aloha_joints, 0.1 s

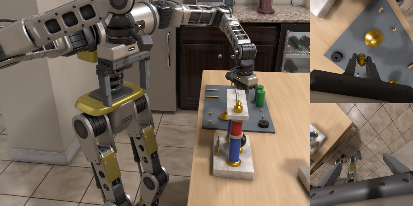R joints 115 66 -90 104 -74 109 -138, 394 -320 366, 0 0 -100, 0 -100 0, 110. L joints 73 68 -92 110 -103 75 -73, 387 316 92, 0 1 -100, -89 45 0, 24. Torso joints 464. Camera 886 -789 668, -59 68 -44, 76 65 -3
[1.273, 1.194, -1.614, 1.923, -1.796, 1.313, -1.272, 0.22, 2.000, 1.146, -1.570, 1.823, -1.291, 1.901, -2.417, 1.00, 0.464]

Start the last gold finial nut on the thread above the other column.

[1.325, 1.142, -1.563, 1.953, -1.753, 1.415, -1.042, 0.14, 1.999, 1.147, -1.571, 1.823, -1.292, 1.901, -2.417, 1.00, 0.464]
